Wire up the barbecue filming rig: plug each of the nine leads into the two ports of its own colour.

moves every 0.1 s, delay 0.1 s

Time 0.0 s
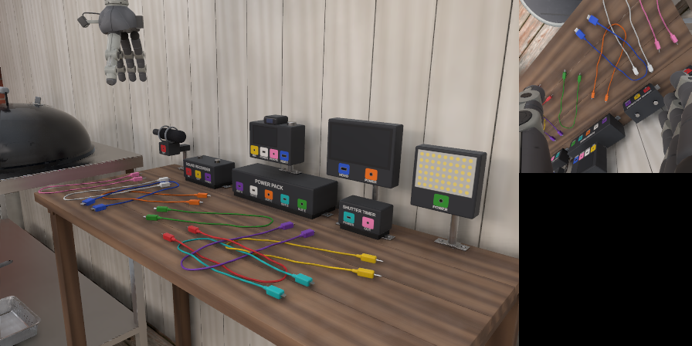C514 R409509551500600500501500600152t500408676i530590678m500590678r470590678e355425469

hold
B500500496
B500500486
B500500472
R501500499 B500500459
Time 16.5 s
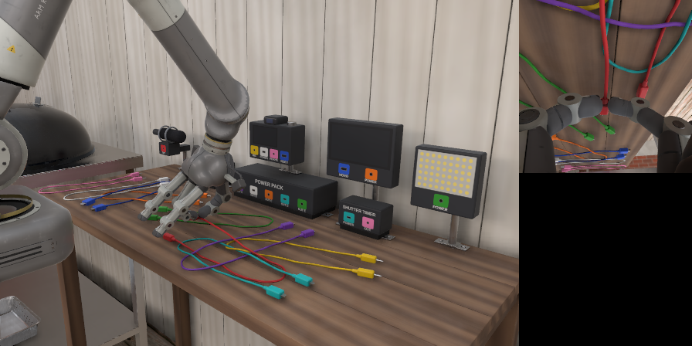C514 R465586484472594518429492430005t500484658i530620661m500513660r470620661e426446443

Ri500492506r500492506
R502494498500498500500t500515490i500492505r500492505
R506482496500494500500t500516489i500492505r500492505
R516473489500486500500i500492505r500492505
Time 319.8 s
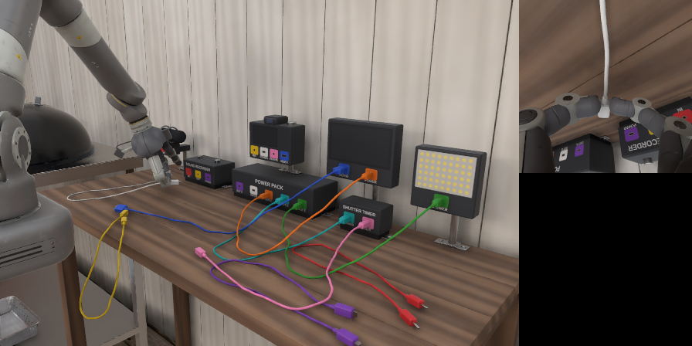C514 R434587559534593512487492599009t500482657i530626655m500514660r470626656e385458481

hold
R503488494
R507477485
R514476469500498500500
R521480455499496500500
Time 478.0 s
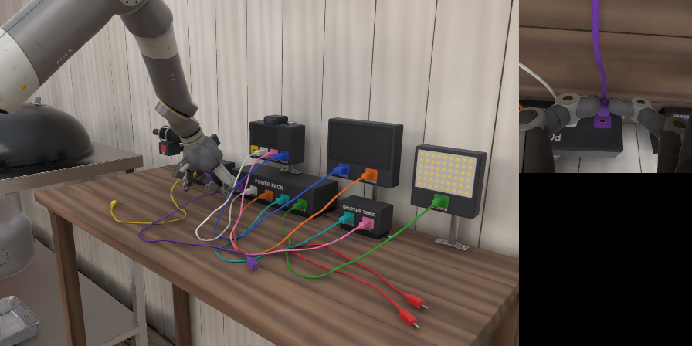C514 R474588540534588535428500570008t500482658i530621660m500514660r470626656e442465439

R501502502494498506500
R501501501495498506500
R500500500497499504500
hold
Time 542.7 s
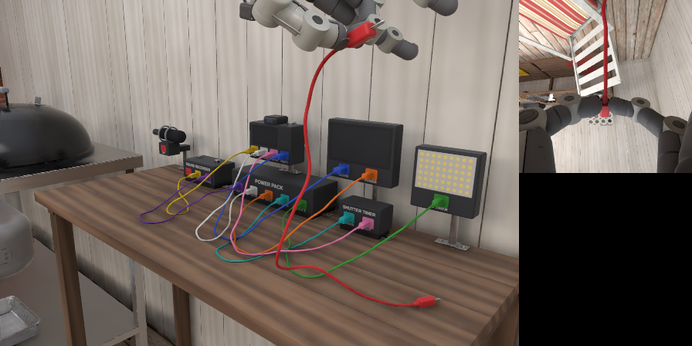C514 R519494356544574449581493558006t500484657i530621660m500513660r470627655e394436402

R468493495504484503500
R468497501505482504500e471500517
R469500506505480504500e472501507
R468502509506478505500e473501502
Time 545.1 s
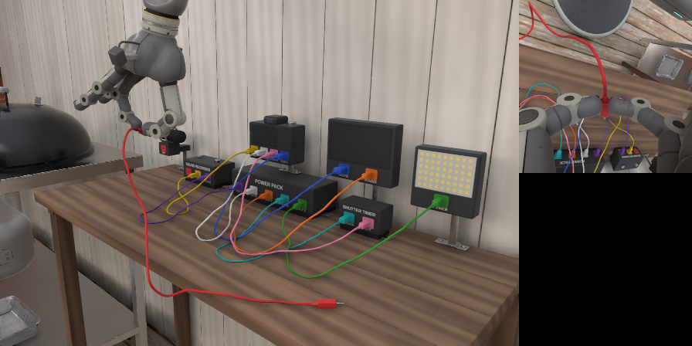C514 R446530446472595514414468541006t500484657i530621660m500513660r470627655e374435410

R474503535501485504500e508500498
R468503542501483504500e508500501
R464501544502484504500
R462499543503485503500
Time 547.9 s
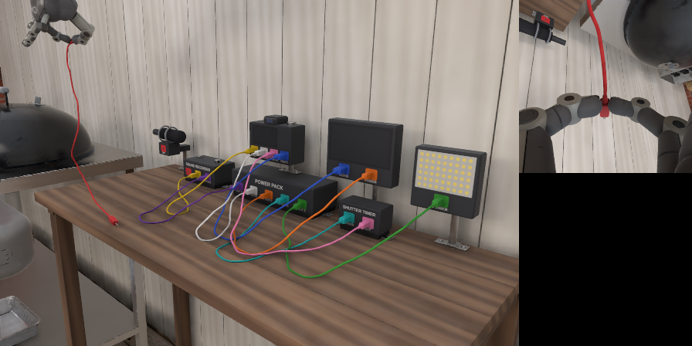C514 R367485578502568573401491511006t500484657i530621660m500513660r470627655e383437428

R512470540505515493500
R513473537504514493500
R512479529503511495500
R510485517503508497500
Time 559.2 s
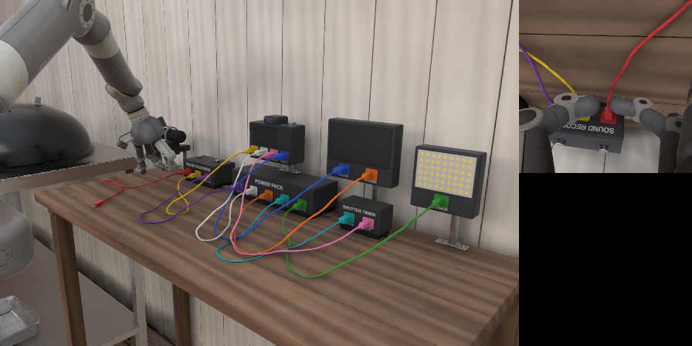C514 R426580578536592515439511578014t500480658i530611668m500517661r470603673e403473481

R468493466501537502500i500508493r500514490
R473494470502538501500i500508494r500511492
R478495474502538501500i500505496r500508494
R481496479502538501500i500504497
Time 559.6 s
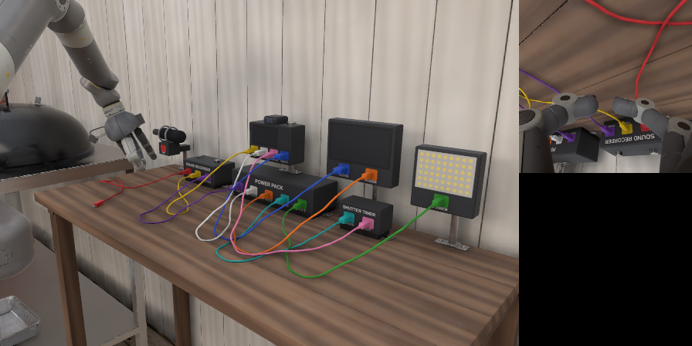C514 R413577563537593498489506599016t500479658i530622659m500518660r470622660e392466478

R485496484502538500500t500501500
R488497487502537500500e496507508
R490498488502537499500r500501499e499507508
R492499488502537499500
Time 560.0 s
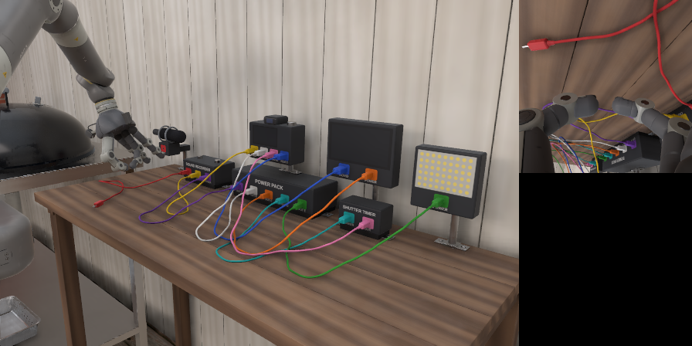C514 R406575556531593482546502589015t500480658i530625657m500518660r470624658e388467479

R492499489502537499500
R491499490501537498500
R492500490501537498500r500502498
R491502489501536498500
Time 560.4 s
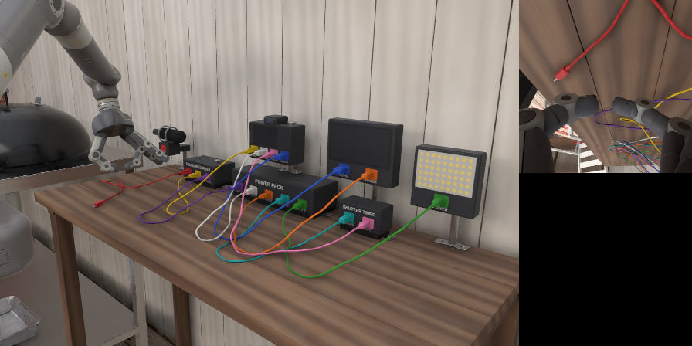C514 R402575551520593470587498549015t500480658i530624657m500518660r470623658e387469482

R491502487501536497500
R489504486500535497500
R483510479500530498500
R478516473500524499500
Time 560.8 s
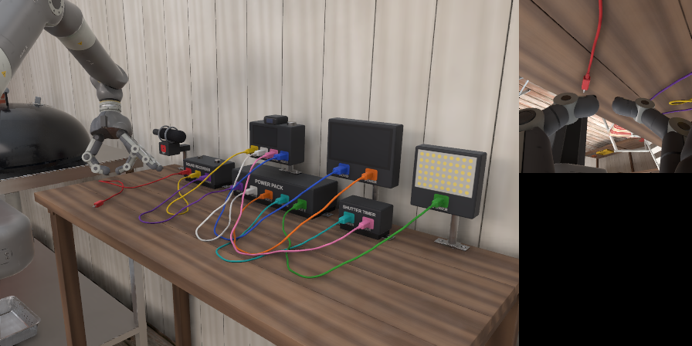C514 R397577545505593464600493497015t500480658i530624657m500518660r470623659e387469482

R483520480500513499500
R493522492
R498515499500500500500
hold
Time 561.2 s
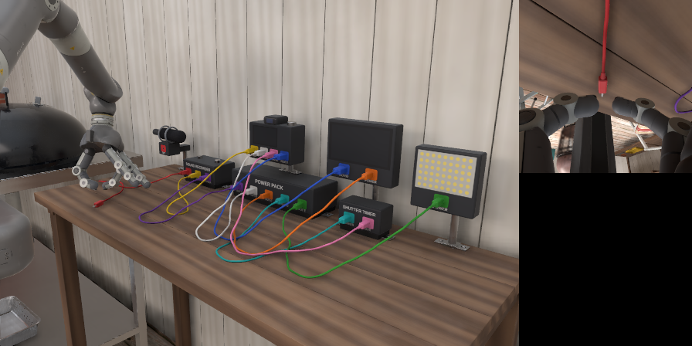C514 R391585538500593463598492480015t500480658i530624657m500518660r470623659e386467480

R500499499
hold
hold
hold
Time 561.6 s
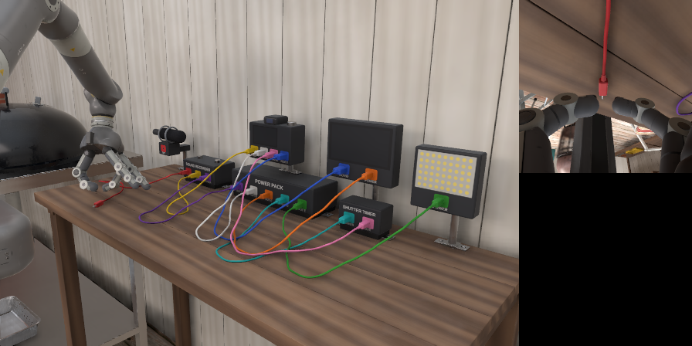C514 R391586538500593463598492480015t500480658i530624657m500518660r470623659e386468480

R501507500t500497500m500503500
R501515500
R501518500
R500517500
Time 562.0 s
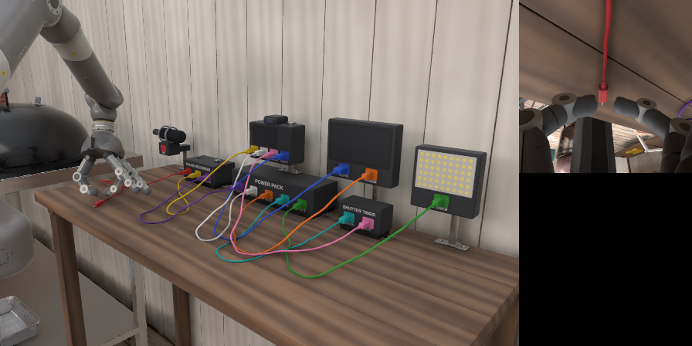C514 R391590538500593463598492480019t500478658i530624657m500520660r470623659e386469482

R500513500
R500509500
hold
hold
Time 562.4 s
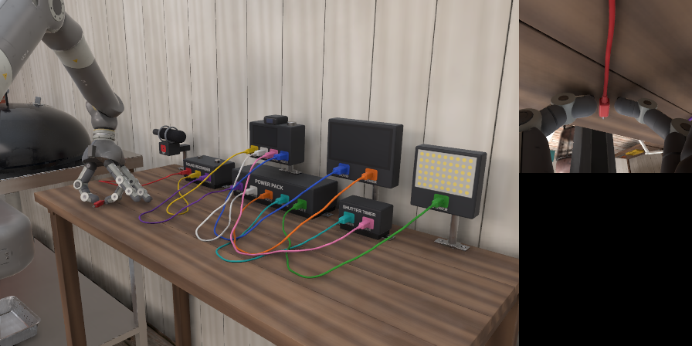C514 R391595538500593463598492480020t500478657i530624657m500521660r470623659e386472484

Rt500504501m500495500r500502498
Rt500505501
Rm500495500
Rt500504501m500495500
Rt500503500m500495500
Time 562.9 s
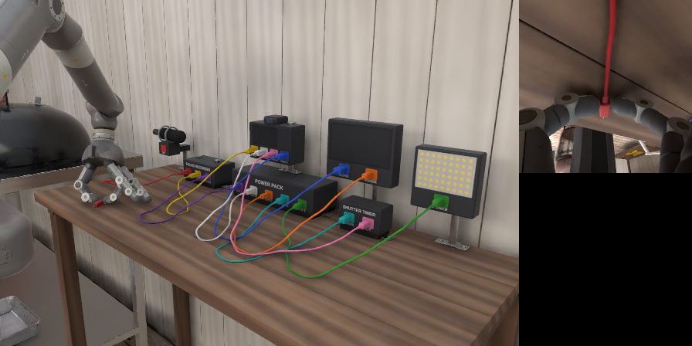C514 R391595538500593464598492480012t500481658i530624657m500517660r470622659e386472484

Rt500502498m500492496r500502498
Rt500512492i500497503m500477485r500499501
Rt500521485i500493506m500466472r500496504
Rt500522485i500491508m500466472r500492506
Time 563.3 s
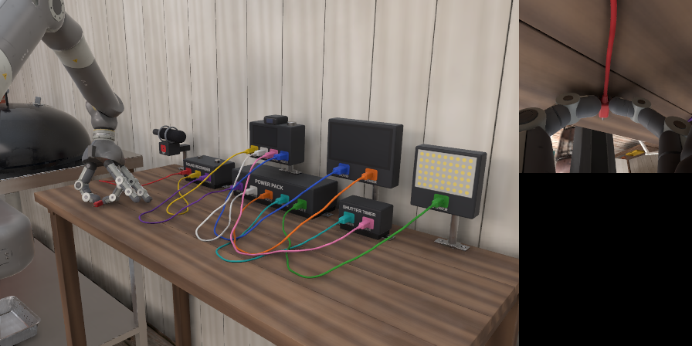C514 R391595538500593464598492480007t500483657i530624658m500513660r470621660e386472484

R500496500t500521487i500492506m500468477r500491507
R500490500t500518490i500491507m500472481r500492506
R500481500t500515491i500489508m500475484r500492505
R500476500r500492505
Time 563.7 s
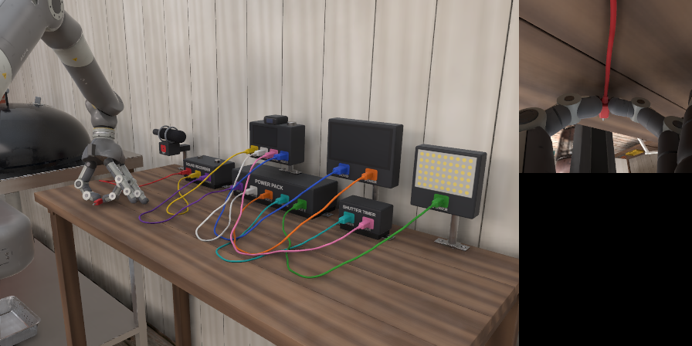C514 R391593538500593464598492480006t500484657i530612668m500513659r470612667e386471483

R500483500t500511494m500480488r500493504
Ri500499500m500481489r500493504
hold
Ri500502499
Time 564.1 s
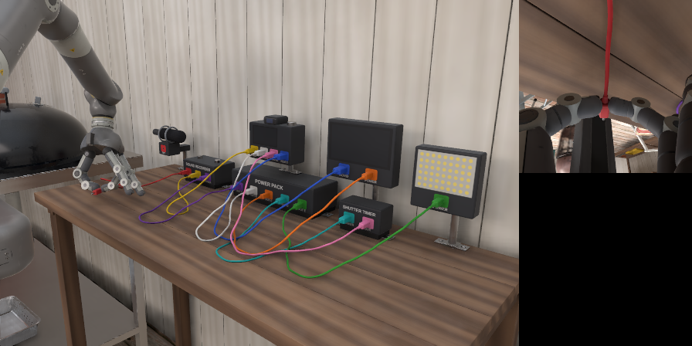C514 R391587538500593464598492480006t500484657i530606672m500513660r470603673e386468481

Ri500510493r500509494
Ri500510493r500521485
Ri500510493r500522484
Ri500510493r500518486
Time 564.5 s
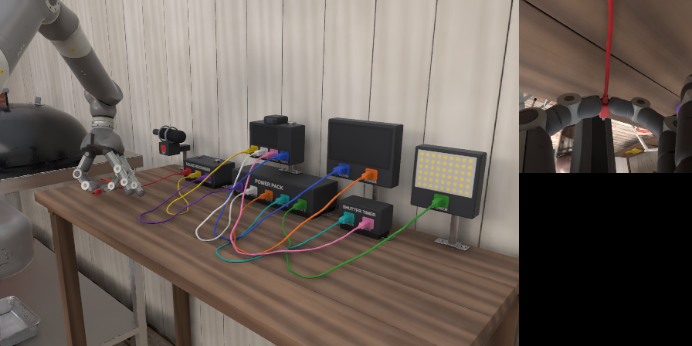C514 R391587538500593463598492480006t500484657i530606671m500513660r470609669e386468481

hold
Ri500510492
Ri500511491r500501499
Ri500510491
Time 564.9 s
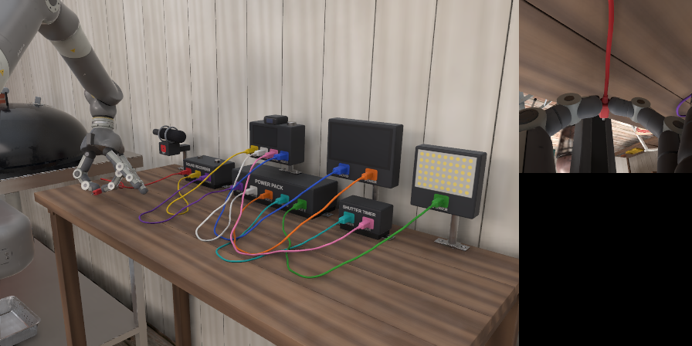C514 R391587538500593463598492480006t500484657i530615665m500513660r470626655e386468481

hold
hold
R501489506500497500500
R501479512500493500500
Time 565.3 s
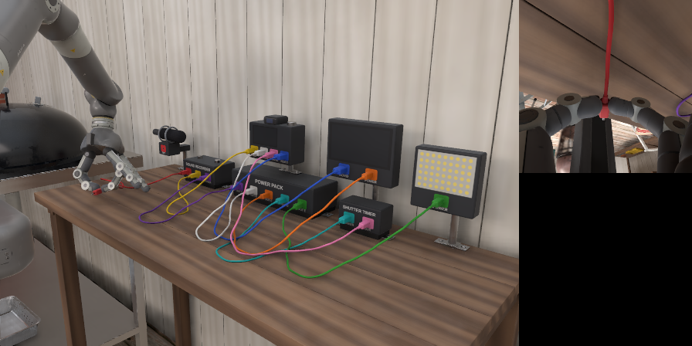C514 R391587538500593463598492480006t500484657i530621660m500513660r470626655e386468481

R500476516500482500500
R500478518500470499500
R499480521501465499500
R499481523501465499500
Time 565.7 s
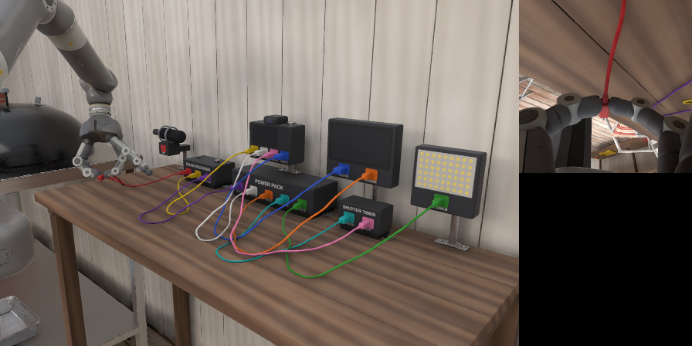C514 R391577545510593465599492508006t500484657i530621660m500513660r470626655e383468481

R499484525501465499500
R498487526501465499500
R499490527501465499500
R499492528501465500500
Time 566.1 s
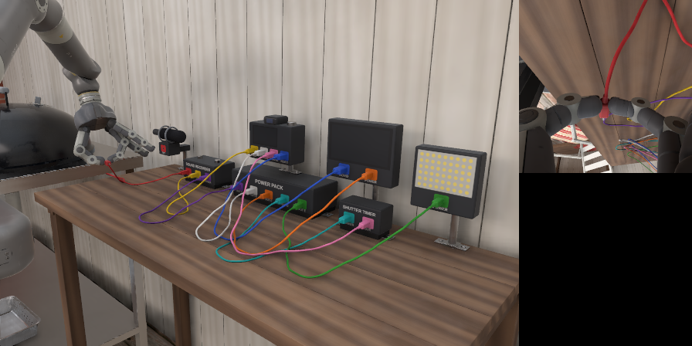C514 R391570556528593477581490558006t500484657i530621660m500513660r470626655e380468481

R499494529502465500500
R500495529502465500500e507497497
R501495528502465500500
R503496528502465501500
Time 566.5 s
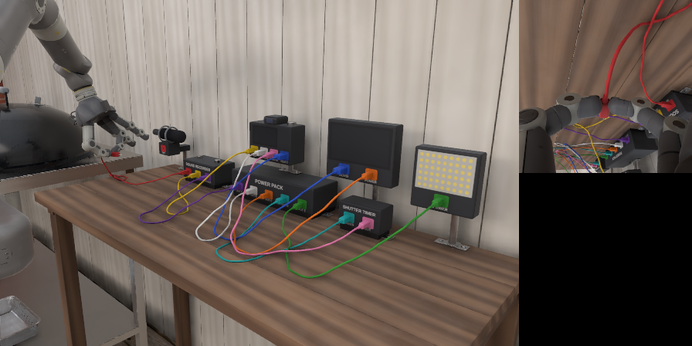C514 R391567570535594496538489592006t500484657i530621660m500513660r470626655e380467481

R504497528501465501500
R506498528501465501500
R508499528502465502500
R509500528502465502500
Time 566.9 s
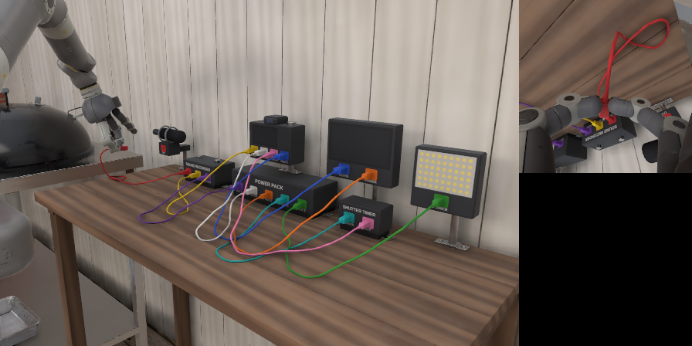C514 R393565583531594516485489598006t500484657i530621660m500513660r470626655e386467480

R510502527501465502500
R512506527501467502500
R519514529501476501500
R524521531501486501500
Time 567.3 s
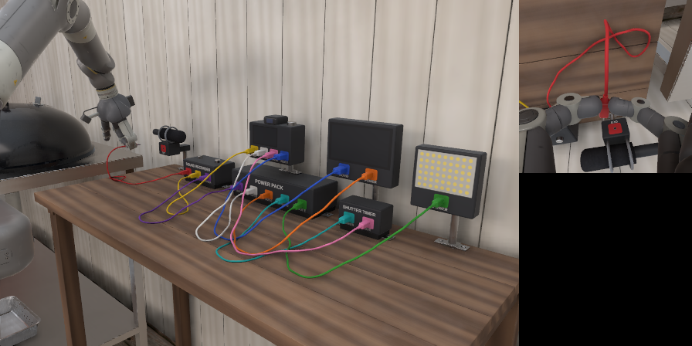C514 R396566594518594528442487580006t500484657i530621660m500513660r470626655e397471482

R523518526
R518510519
R510502509501500500500
hold
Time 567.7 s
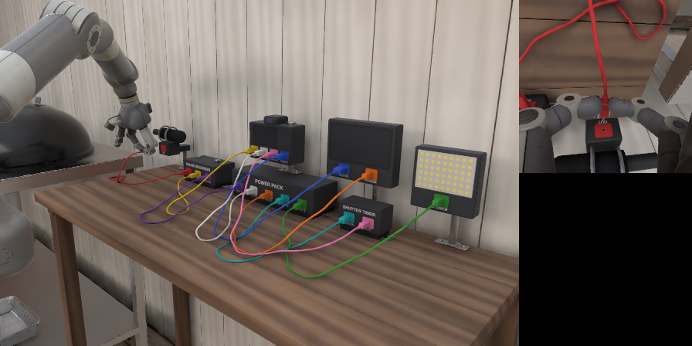C514 R406573607512594531428486568006t500484657i530621660m500513660r470626655e403484489

R500500500
hold
R500500501
R503499505
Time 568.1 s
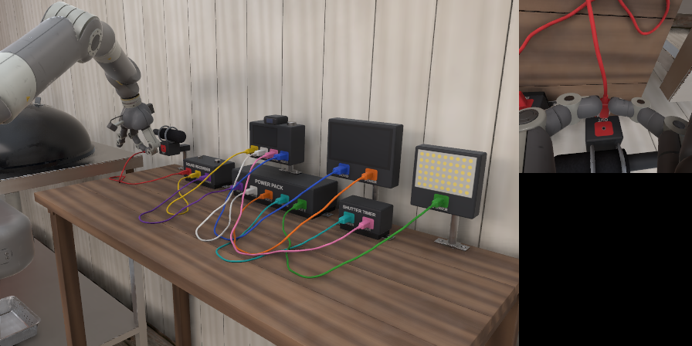C514 R407574608512594532428486568006t500484657i530621660m500513660r470626655e403485490

R506499509500501499500
R508500510
R507500507500500500500
R507499505
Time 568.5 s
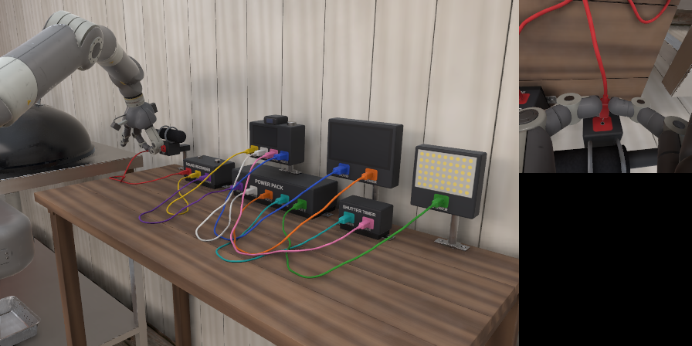C514 R409573611513594531428487568006t500484657i530621660m500513660r470626655e402489492

R506499505
R504500505
R505501505
R506500506
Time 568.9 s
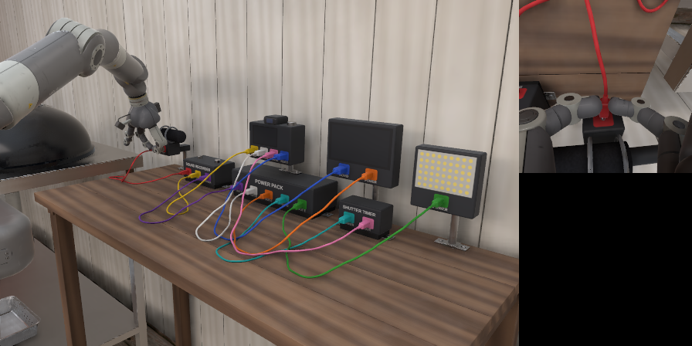C514 R411573613512594531428487568006t500484657i530621660m500513660r470626655e402492494

R507501507
R508502507500499500500
R508501507
R508501507
